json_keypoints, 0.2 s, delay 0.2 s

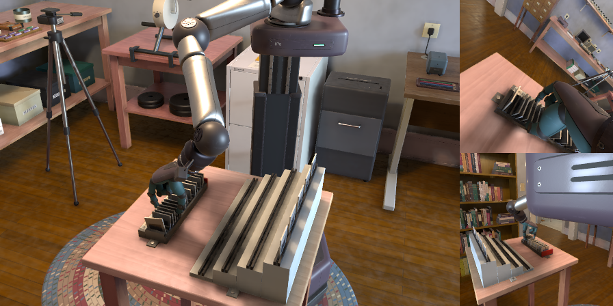R 547 -312 54, 0 0 -100, -33 -94 0, 30, tips 15 16 125, 15 77 126, 6 45 63, -10 43 56, -22 42 51. Base. Camera 1408 -150 720, -86 -1 -51, -2 100 2
{"arm": {"points": [547.7, -312.6, 173.9, 555.6, -288.7, 53.9, 539.2, -335.9, 53.8], "thumb": [15.0, 16.2, 124.6], "index": [15.4, 77.4, 125.7], "middle": [6.4, 44.8, 62.9], "ring": [-10.0, 42.8, 56.0], "little": [-22.0, 42.1, 50.8]}, "base": [0.0, 0.0, 0.000]}

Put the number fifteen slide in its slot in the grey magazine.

{"arm": {"points": [539.4, -279.2, 221.9, 544.2, -251.8, 102.0, 533.6, -305.8, 101.8], "thumb": [15.1, 12.5, 124.5], "index": [15.9, 80.9, 125.7], "middle": [6.4, 44.3, 65.9], "ring": [-10.1, 41.9, 58.0], "little": [-21.6, 41.9, 51.4]}}
